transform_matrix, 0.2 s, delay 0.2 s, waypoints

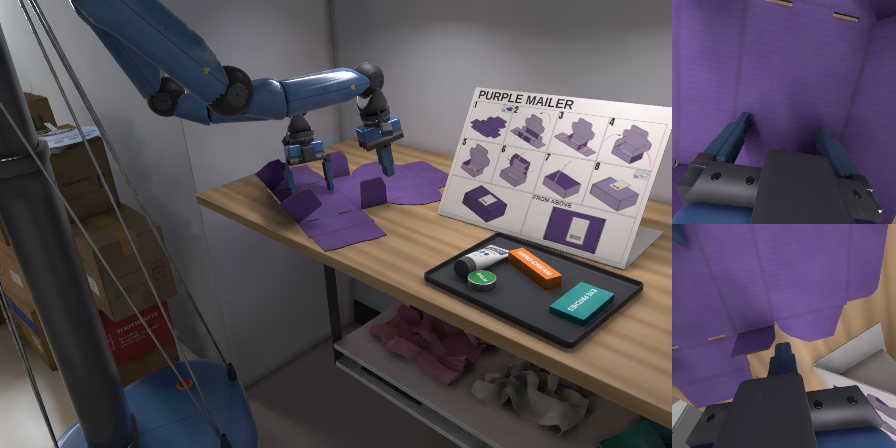R 662 -128 92, 18 0 -98, 98 1 18, 0. L 517 39 18, 0 -25 -97, -100 0 0, 94. Base. Camera 126 -1282 559, 29 86 -43, 93 -36 -9
right matrix: -0.009 0.984 0.177 0.662 1.000 0.009 0.001 -0.128 0.000 0.177 -0.984 0.092; gripper: 0.000
left matrix: 0.003 -1.000 0.003 0.517 -0.968 -0.004 -0.252 0.039 0.252 -0.002 -0.968 0.018; gripper: 0.094
base: 0.000 0.000 0.000

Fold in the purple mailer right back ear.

right matrix: -0.009 0.981 0.194 0.670 1.000 0.008 0.004 -0.118 0.002 0.194 -0.981 0.059
left matrix: 0.002 -1.000 0.001 0.513 -0.968 -0.002 -0.252 0.039 0.252 0.000 -0.968 0.005
